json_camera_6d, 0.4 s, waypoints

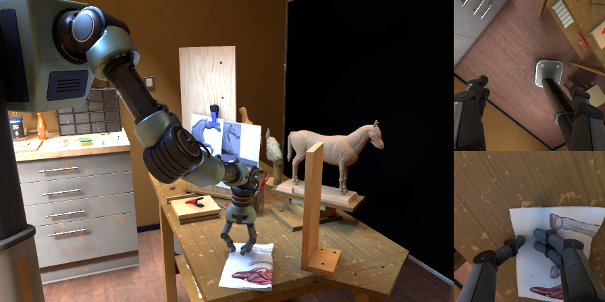R 35 295 1067, -5 96 26, 99 8 -10, 13, tips 0 -16 146, 12 14 146, -12 14 146. L -687 -264 1266, 1 97 25, 90 10 -42, 126, tips 0 75 145, 12 -74 147, -12 -74 147. Camera 1353, -1 -97 -25
{"right": {"position": [0.035, 0.295, 1.067], "rotation": [0.119, -0.254, 0.960, 0.991, 0.083, -0.101], "gripper": 0.013, "thumb": [0.000, -0.016, 0.146], "index": [0.012, 0.014, 0.146], "middle": [-0.012, 0.014, 0.146]}, "left": {"position": [-0.687, -0.264, 1.266], "rotation": [0.427, -0.233, 0.873, 0.904, 0.096, -0.417], "gripper": 0.126, "thumb": [0.000, 0.075, 0.145], "index": [0.012, -0.074, 0.147], "middle": [-0.012, -0.074, 0.147]}}

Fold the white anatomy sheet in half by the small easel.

{"right": {"position": [0.076, 0.292, 1.085], "rotation": [0.367, -0.240, 0.899, 0.929, 0.147, -0.340], "gripper": 0.018, "thumb": [0.000, -0.016, 0.145], "index": [0.012, 0.020, 0.148], "middle": [-0.012, 0.018, 0.148]}, "left": {"position": [-0.685, -0.264, 1.266], "rotation": [0.427, -0.233, 0.873, 0.904, 0.097, -0.416], "gripper": 0.126, "thumb": [0.000, 0.075, 0.145], "index": [0.012, -0.074, 0.147], "middle": [-0.012, -0.074, 0.147]}}
